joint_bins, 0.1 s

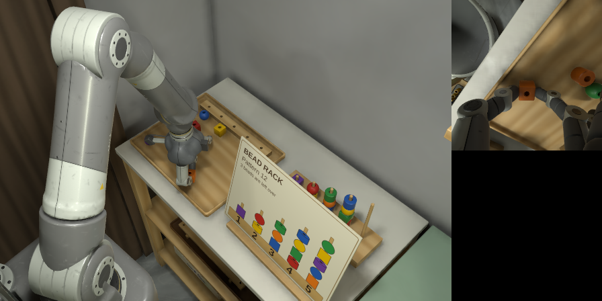R joints -24 32 -2 122 -3 27 -19, 487 177 42, 4 2 -100, 86 51 5, 24, tips 0 -25 176, 30 123 159, 0 23 178, -30 120 161. Torso joints 721. Base. Camera -20 -485 1116, 45 45 -77, 67 -74 -5

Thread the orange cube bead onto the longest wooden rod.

131 127 128 125 127 133 126 14 128 129 128 128 127 129 128 127 128 128 125 130 128 128 128 128
